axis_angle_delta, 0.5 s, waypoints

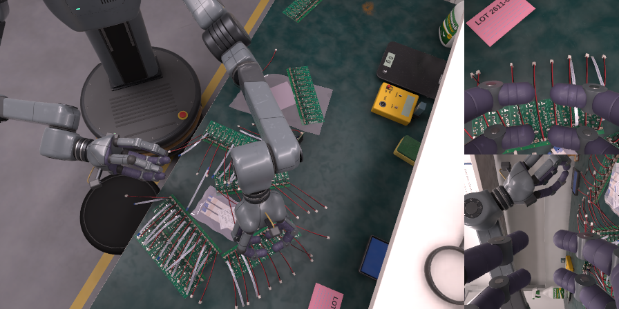R 686 51 180, 50 87 0, 0 0 -100, 24, tips 22 -22 176, 22 21 176, -22 21 176, -22 -21 176. L 952 242 113, 53 2 -85, 4 -100 0, 12, tips 22 16 156, 22 -16 156, -22 -16 156, -22 16 156. Camera 1043 115 1006, -36 13 -92, 32 95 1

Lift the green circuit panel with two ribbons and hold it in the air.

right position: 0.0 0.0 -0.1; rotation: -0.33 0.94 0.07 0.1; gripper: 2.4; thumb: 0.0 0.0 0.0; index: 0.0 0.0 0.0; middle: 0.0 0.0 0.0; ring: 0.0 0.0 0.0
left position: -0.4 0.1 -1.2; rotation: 0.14 0.99 0.01 2.1; gripper: 4.4; thumb: 0.0 1.6 0.0; index: 0.0 -1.6 0.0; middle: 0.0 -1.6 0.0; ring: 0.0 1.6 0.0
